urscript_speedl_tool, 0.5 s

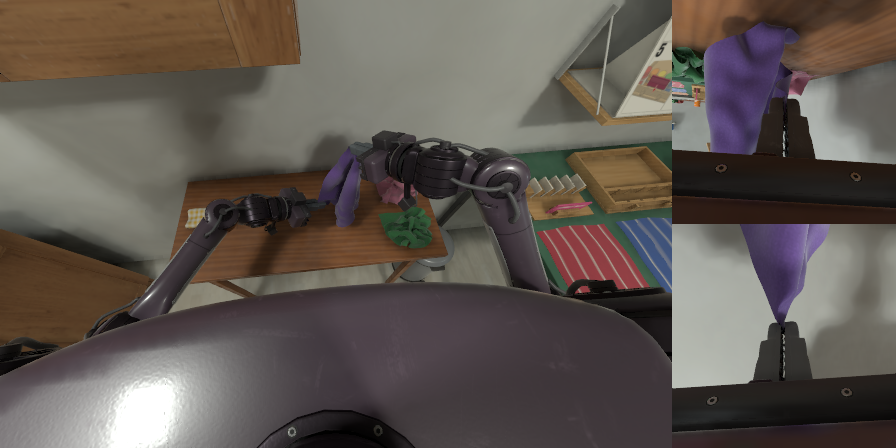R 47 370 376, -54 46 71, -79 0 -61, 2. L -47 595 371, 76 50 42, -48 0 87, 2. Base. Head -6 63. Camera 1455, 0 89 45, 100 0 0

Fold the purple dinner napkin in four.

speedl(in_tool([0.065, 0.002, -0.022, -0.09, 0.17, -0.07]), a=5) # right
rq_move(247) # right
speedl(in_tool([0.021, 0.002, -0.125, 0.07, 0.26, 0.05]), a=5) # left
rq_move(247) # left
set_base([0.000, 0.000, 0.000])
set_head([0.00, 0.00])
